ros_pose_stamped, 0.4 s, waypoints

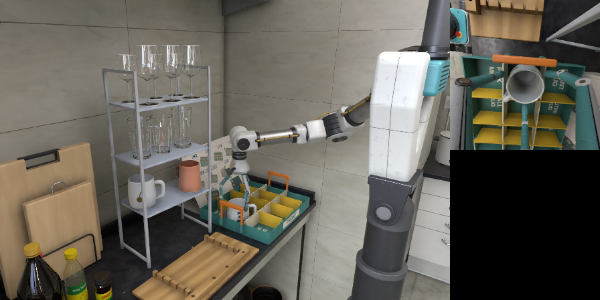R 608 -189 105, 0 0 -100, 93 -38 0, 100, tips 0 -56 200, 49 28 199, -49 28 199. Base. Camera -143 823 746, 60 -74 -31, -77 -63 1
pose: {position: {x: 0.6080, y: -0.1889, z: 0.1051}, orientation: {x: 0.829, y: 0.559, z: -0.001, w: 0.001}}
gripper: {position: 0.0998}
thumb: {thumb_x: 0.0000, thumb_y: -0.0563, thumb_z: 0.1997}
index: {index_x: 0.0485, index_y: 0.0282, index_z: 0.1994}
middle: {middle_x: -0.0489, middle_y: 0.0282, middle_z: 0.1995}
base: {forward: 0.0000, left: 0.0000, turn_left: 0.000}

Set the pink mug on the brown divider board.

pose: {position: {x: 0.5840, y: -0.1831, z: 0.1877}, orientation: {x: 0.831, y: 0.551, z: 0.037, w: 0.070}}
gripper: {position: 0.0980}
thumb: {thumb_x: 0.0000, thumb_y: -0.0547, thumb_z: 0.1997}
index: {index_x: 0.0476, index_y: 0.0273, index_z: 0.1994}
middle: {middle_x: -0.0473, middle_y: 0.0274, middle_z: 0.1995}
base: {forward: 0.0001, left: 0.0005, turn_left: 0.000}
